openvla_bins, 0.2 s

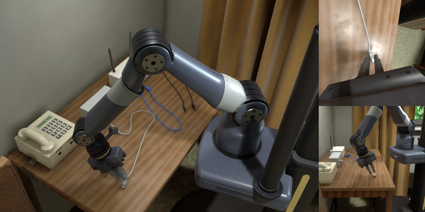R -128 236 1232, 42 71 57, 89 -20 -40, 16. Camera 1842, 2 -72 -69

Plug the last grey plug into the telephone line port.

128 130 128 128 129 128 37
